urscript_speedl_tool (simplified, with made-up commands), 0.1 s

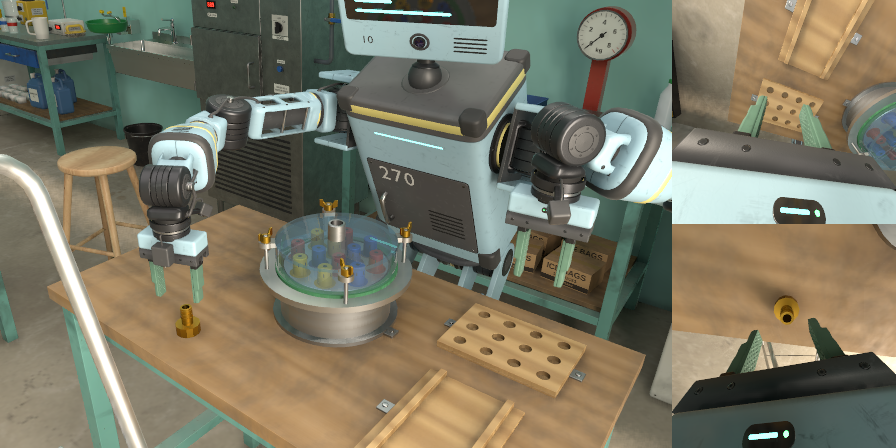R -278 581 914, 0 100 0, 96 0 -28, 66. L 301 429 739, -1 100 1, -87 -1 50, 46. Base. Camera 1522, 1 43 90, 100 -1 0

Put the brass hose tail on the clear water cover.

right: speedl(in_tool([0.010, 0.005, 0.027, -0.02, -0.04, -0.18]), a=5)
right: rq_move(103)
left: speedl(in_tool([0.000, 0.000, 0.000, 0.00, 0.00, 0.00]), a=5)
left: rq_move(147)
set_base([0.000, 0.000, 0.00])
